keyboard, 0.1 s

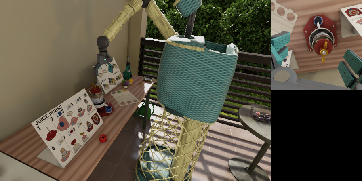R -208 451 1092, 0 100 0, -76 0 -66, 112. Base. Camera 774, 4 47 88, 100 -8 0

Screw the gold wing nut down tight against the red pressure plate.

-
